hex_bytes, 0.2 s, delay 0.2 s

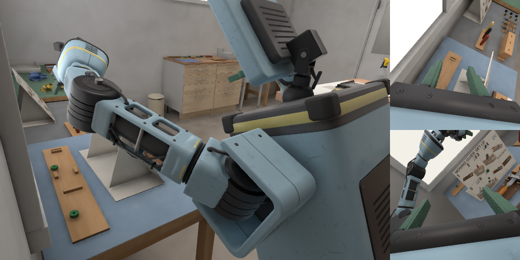R 147 149 827, -90 37 -24, -11 34 93, 110. L -446 243 868, -59 67 44, 60 1 80, 51. Base. Camera 567, 3 39 92, 100 -7 0

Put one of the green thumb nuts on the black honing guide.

80080080080080080000067177F9C3800800800892800800800
